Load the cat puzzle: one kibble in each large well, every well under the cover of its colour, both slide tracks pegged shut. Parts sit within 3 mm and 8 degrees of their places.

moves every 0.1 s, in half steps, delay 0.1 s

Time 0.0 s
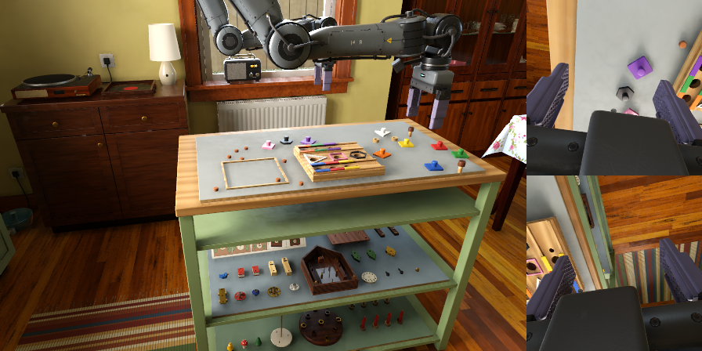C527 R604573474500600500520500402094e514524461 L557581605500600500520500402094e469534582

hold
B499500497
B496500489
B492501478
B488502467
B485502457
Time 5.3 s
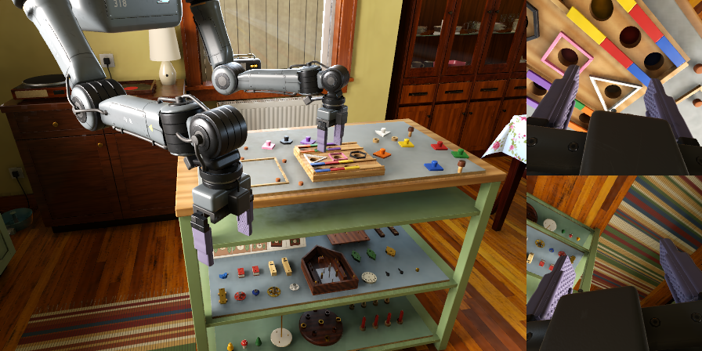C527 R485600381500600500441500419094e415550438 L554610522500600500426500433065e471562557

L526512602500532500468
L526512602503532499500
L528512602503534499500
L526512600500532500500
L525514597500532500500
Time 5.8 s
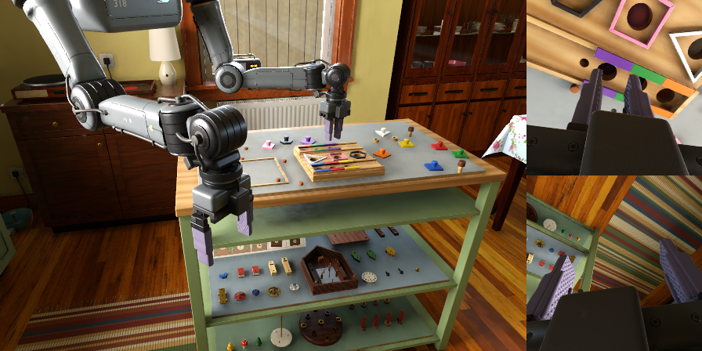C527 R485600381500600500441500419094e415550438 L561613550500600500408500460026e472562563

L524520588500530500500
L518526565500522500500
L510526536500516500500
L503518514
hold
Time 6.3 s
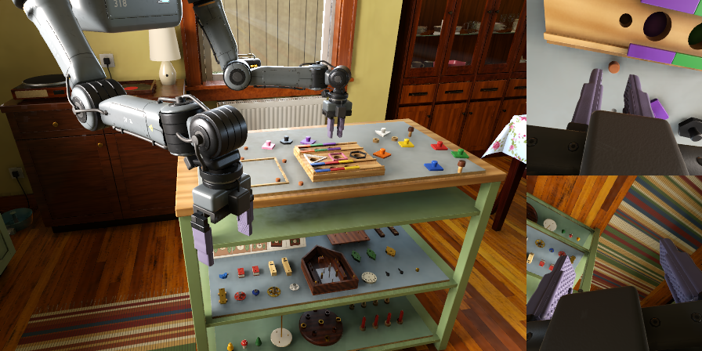C527 R485600381500600500441500419094e415550438 L566619567500600499402499481026e477561568

hold
hold
L497514501
L497528503
L497534501
L500532500503500499500
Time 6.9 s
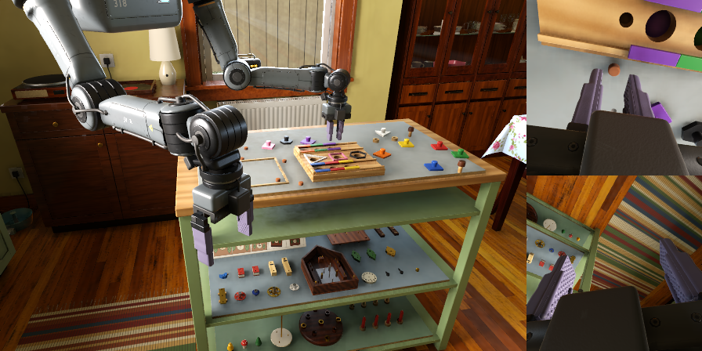C527 R485600381500600500441500419094e415550438 L566623568500600500402500480026e477561569

L500526500
L500518500
L500508500
hold
L500500500
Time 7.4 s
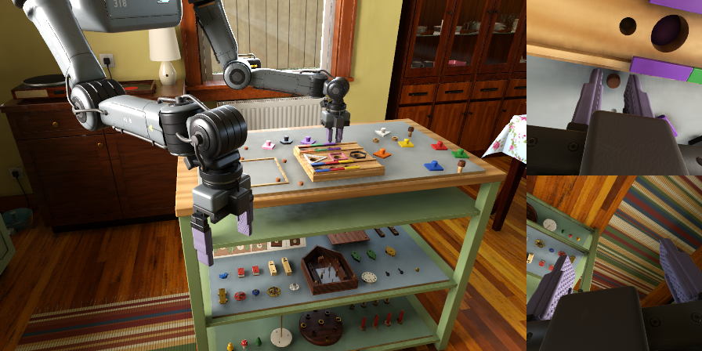C527 R485600381500600500441500419094e415550438 L565629568500600501402500480026e477561572

L500500500498500499486
hold
hold
hold
hold
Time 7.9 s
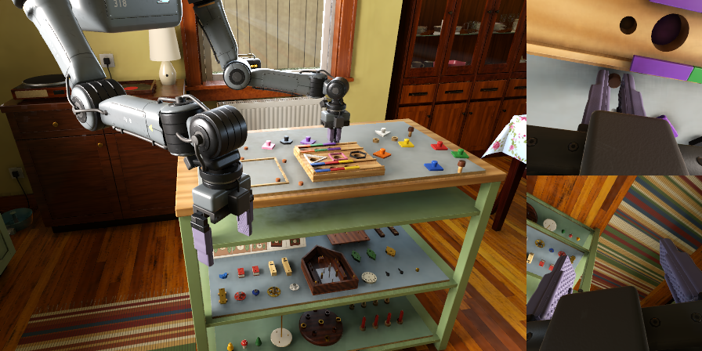C527 R485600381500600500441500419094e415550438 L565629568500600500402500480014e477561572

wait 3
L500478500
L501452496
L508434484500492500500
L516434468500482500500
L527454446502472501500
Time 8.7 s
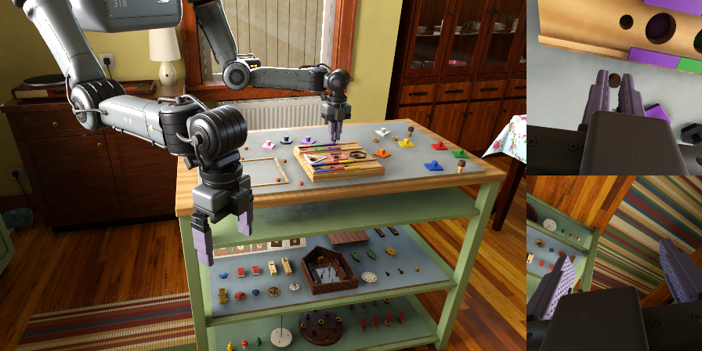C527 R485600381500600500441500419094e415550438 L566620566501600500402501478014e477561569

L534478427501468503500
L539492419499466502500
L540500417500464500500
L539508419500466500500
L535514425500468500500
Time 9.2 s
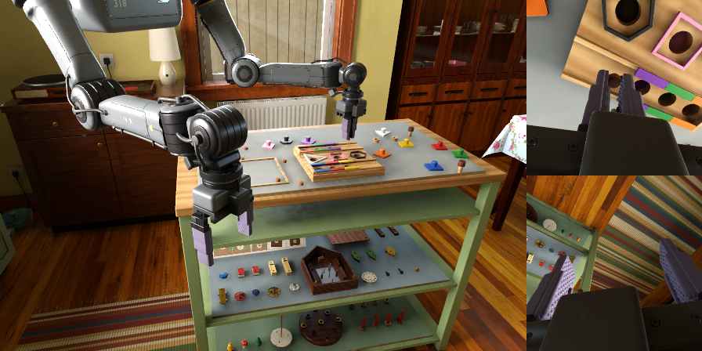C527 R485600381500600500441500419094e415550438 L575613547500600501413500450014e487557563

L525522450499476497500
L512526475499484497500
L504520491
L501506496
hold
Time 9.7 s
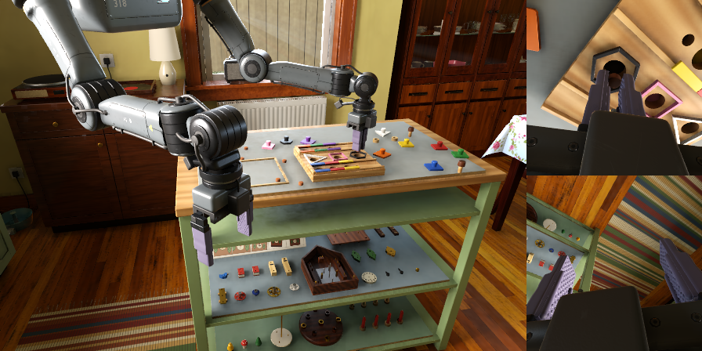C527 R485600381500600500441500419094e415550438 L581619535500600500425500434014e494552558

hold
L497514501
L497524501
L499526502
L500520500500500500504
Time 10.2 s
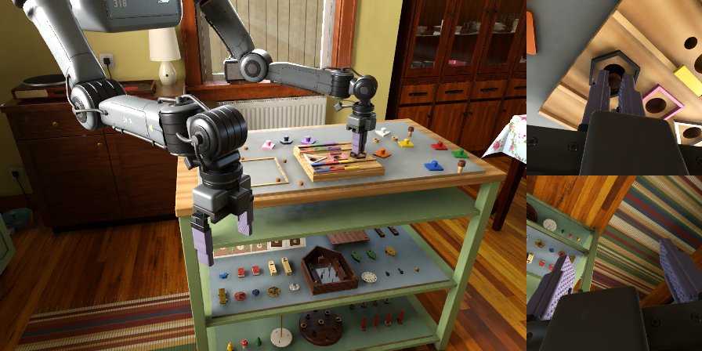C527 R485600381500600500441500419094e415550438 L581621535500600500425500434014e494552558

L501510498
hold
L500500500
hold
hold
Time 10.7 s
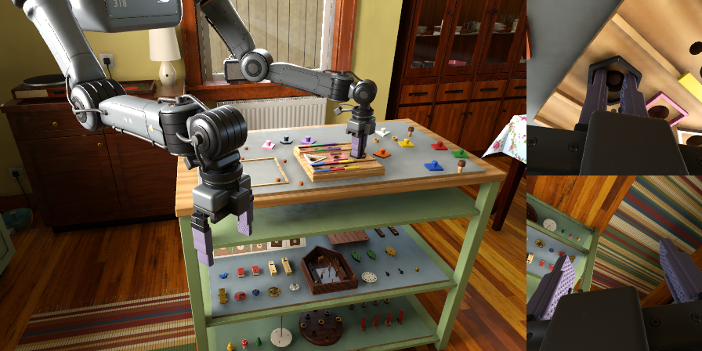C527 R485600381500600500441500419094e415550438 L581624535500600500425500434018e495552558

hold
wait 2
L494476500
L480454501500500500508
L446458501
L412474501
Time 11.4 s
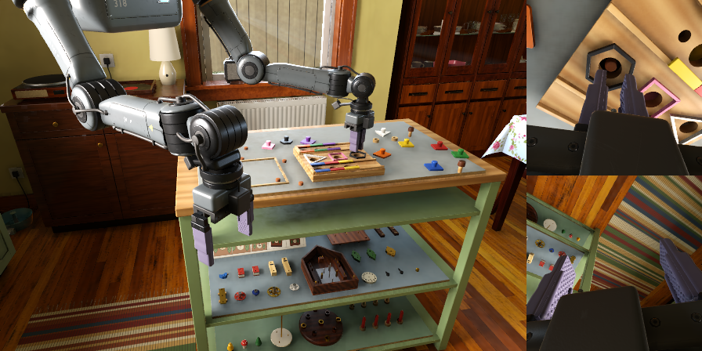C527 R485600381500600500441500419094e415550438 L578617535501600500425501434018e492554558

L392488502
L390496501
L390500501
L389502501
L390502501
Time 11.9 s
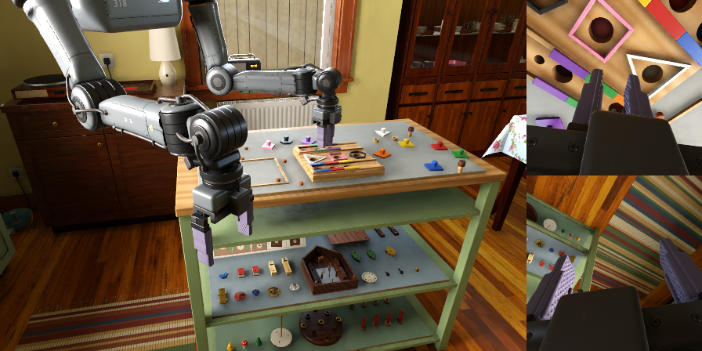C527 R485600381500600500441500419094e415550438 L549615536501600500425501434026e465564563

L393502500
L395506501
L401512501
L429520501
L460524500499500502500
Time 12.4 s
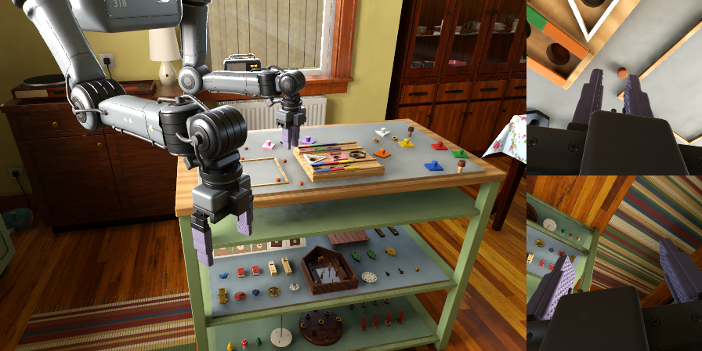C527 R485600381500600500441500419094e415550438 L521617536500600500425501434026e440565571

L485516499
L496506499
hold
hold
L501514503
L502528505
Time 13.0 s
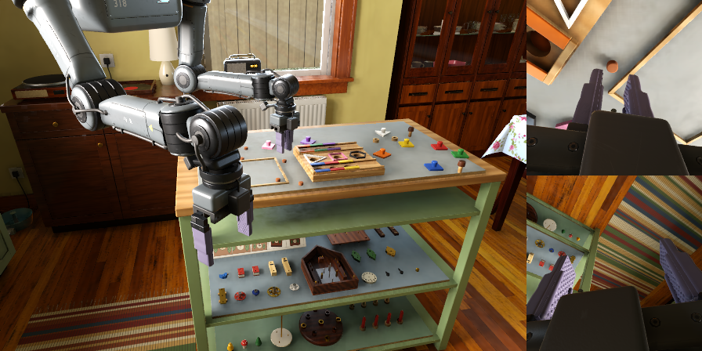C527 R485600381500600500441500419094e415550438 L518619536500600500425500434026e435564573

L500534504
L502532501
L501526498
L500518500
L500510500
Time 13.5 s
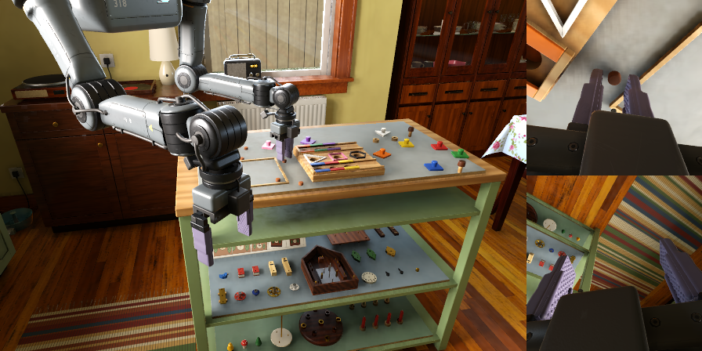C527 R485600381500600500441500419094e415550438 L518627536500600500425500434026e436564574

hold
hold
L500498500500500500486
hold
hold
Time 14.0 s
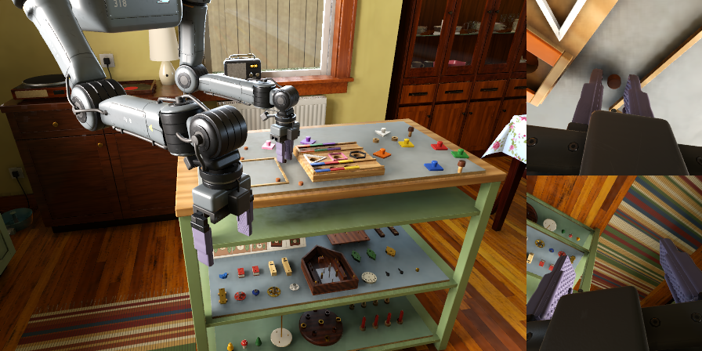C527 R485600381500600500441500419094e415550438 L518628536500600500425500434026e436564574

hold
hold
hold
hold
hold
L500474500
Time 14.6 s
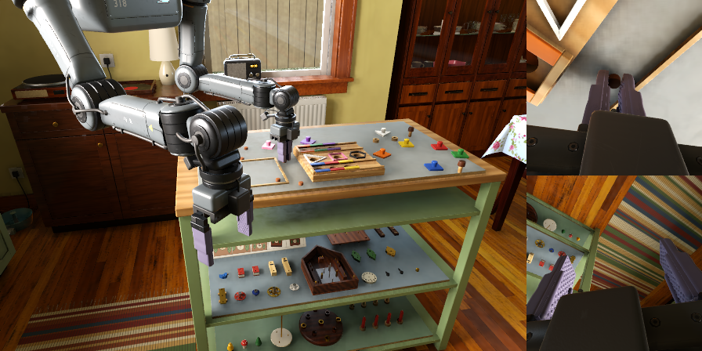C527 R485600381500600500441500419094e415550438 L518628536500600500425500434013e436564574

L504446500500502500500
L527434495500510500500
L556436493500520500500
L585456491500528500500
L602482489500534500500
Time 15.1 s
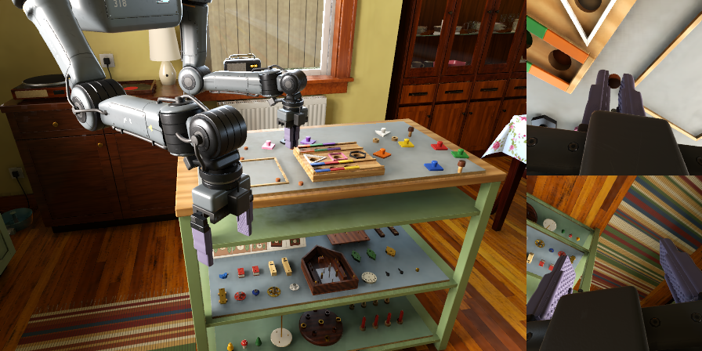C527 R485600381500600500441500419094e415550438 L526614535500600500418500443013e440565570

L609496488500534500500
L609500488500534500500
L607506489501534498500
L598512490501530498500
L567522491500522500500
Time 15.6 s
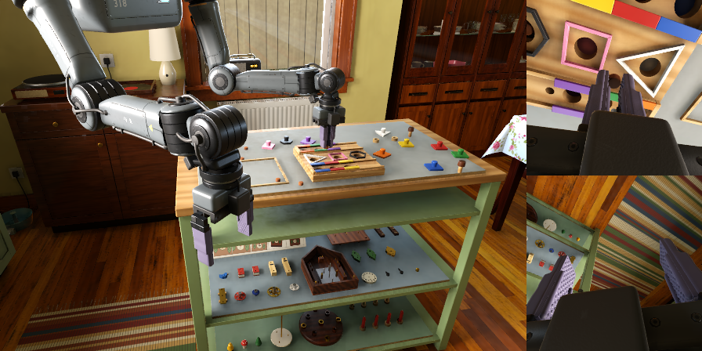C527 R485600381500600500441500419094e415550438 L555614532500600500404500472013e467563560

L536528494500514500500
L511522498501508498500
L502508501
hold
hold
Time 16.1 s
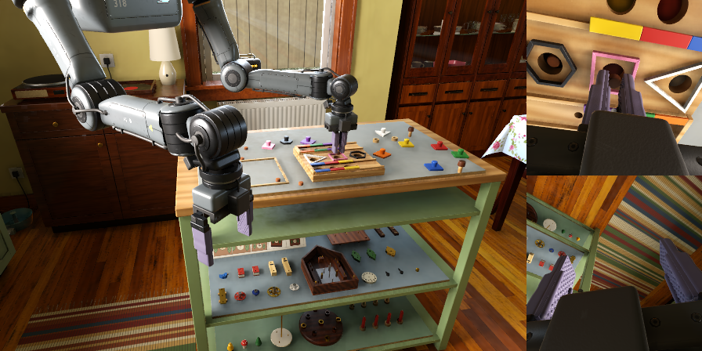C527 R485600381500600500441500419094e415550438 L563619531500600501402500481013e478560560

L499512502
L501522503
L501524503
L502518501500500500504
L501510498
